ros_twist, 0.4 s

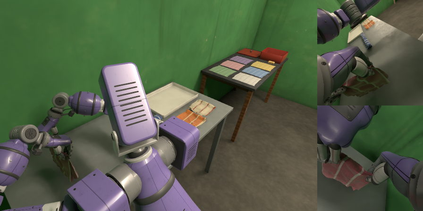R 564 133 1018, 0 0 -100, 0 100 0, 0, tips 15 36 124, 21 50 125, 4 48 125, -13 47 122. L 433 126 1019, -1 0 -100, -1 100 0, 0, tips 15 -38 125, 22 -53 126, 3 -51 126, -12 -48 123. Base. Camera -235 310 1702, 52 -65 -56, -76 -65 5

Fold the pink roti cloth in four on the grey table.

right_twist: {linear: {x: 0.000, y: 0.000, z: 0.000}, angular: {x: 0.00, y: 0.00, z: 0.00}}
right_gripper: {position: 0.000}
right_thumb: {thumb_x: 0.000, thumb_y: 0.000, thumb_z: 0.000}
right_index: {index_x: 0.000, index_y: 0.000, index_z: 0.000}
right_middle: {middle_x: 0.000, middle_y: 0.000, middle_z: 0.000}
right_ring: {ring_x: 0.000, ring_y: 0.000, ring_z: 0.000}
left_twist: {linear: {x: 0.000, y: 0.000, z: 0.000}, angular: {x: 0.00, y: 0.00, z: 0.00}}
left_gripper: {position: 0.000}
left_thumb: {thumb_x: 0.000, thumb_y: 0.000, thumb_z: 0.000}
left_index: {index_x: 0.000, index_y: 0.000, index_z: 0.000}
left_middle: {middle_x: 0.000, middle_y: 0.000, middle_z: 0.000}
left_ring: {ring_x: 0.000, ring_y: 0.000, ring_z: 0.000}
cmd_vel: {linear: {x: 0.000, y: 0.000}, angular: {z: 0.000}}
